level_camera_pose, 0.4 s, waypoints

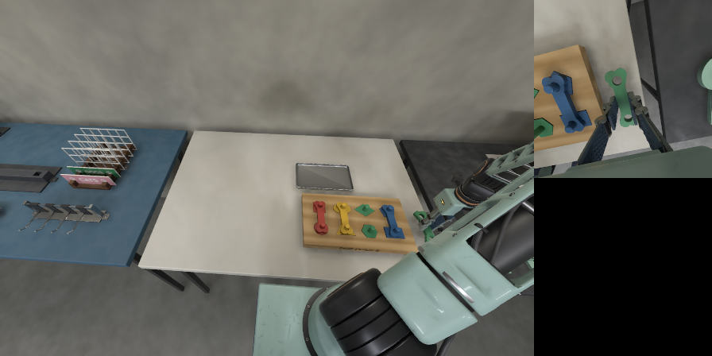R 565 696 332, 0 100 0, 100 0 -4, 23. Base. Camera 751, 0 79 61, 100 0 0
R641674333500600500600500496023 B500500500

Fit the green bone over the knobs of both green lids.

R617660337500600500600500494018
